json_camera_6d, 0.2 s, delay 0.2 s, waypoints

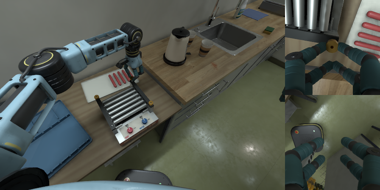R 408 25 324, 0 58 81, 99 10 -8, 28, tips 18 -22 131, 19 22 131, -19 22 131, -19 -22 131. L -43 -103 655, 0 59 81, -69 -58 42, 14, tips 19 14 130, 19 -16 131, -19 -4 127, -19 6 127. Base. Camera 1346, 0 -59 -81
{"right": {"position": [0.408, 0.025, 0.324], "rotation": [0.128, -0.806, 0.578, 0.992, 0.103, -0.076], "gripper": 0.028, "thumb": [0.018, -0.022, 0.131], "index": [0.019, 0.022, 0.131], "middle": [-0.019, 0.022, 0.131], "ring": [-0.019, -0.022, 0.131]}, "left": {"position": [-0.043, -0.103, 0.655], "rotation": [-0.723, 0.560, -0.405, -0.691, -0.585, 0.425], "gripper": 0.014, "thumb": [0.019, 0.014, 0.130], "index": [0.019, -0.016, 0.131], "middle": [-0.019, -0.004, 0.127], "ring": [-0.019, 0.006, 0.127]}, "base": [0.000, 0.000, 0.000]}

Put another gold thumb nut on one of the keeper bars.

{"right": {"position": [0.408, 0.025, 0.324], "rotation": [0.128, -0.807, 0.577, 0.992, 0.101, -0.079], "gripper": 0.028, "thumb": [0.018, -0.022, 0.131], "index": [0.019, 0.022, 0.131], "middle": [-0.019, 0.021, 0.130], "ring": [-0.019, -0.022, 0.130]}, "left": {"position": [-0.043, -0.099, 0.657], "rotation": [-0.723, 0.559, -0.406, -0.690, -0.561, 0.457], "gripper": 0.000, "thumb": [0.019, -0.007, 0.120], "index": [0.017, 0.020, 0.108], "middle": [-0.019, 0.017, 0.113], "ring": [-0.019, -0.016, 0.113]}, "base": [0.000, 0.000, 0.000]}
